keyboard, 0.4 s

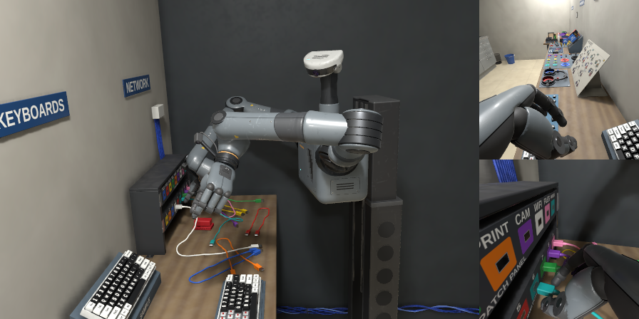R -231 569 1628, -55 82 12, 21 0 98, 11, tips 25 26 124, 25 64 125, 6 44 75, -13 40 67. L -123 383 993, -53 84 -12, -21 0 98, 9, tips 25 -28 124, 25 -64 125, 6 -43 75, -13 -40 67. Base. Camera 674, -1 25 97, 100 5 0

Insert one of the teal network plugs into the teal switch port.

R> d10 f2 w3 q6 l1 x1 thumb 0 1 0 L> x1
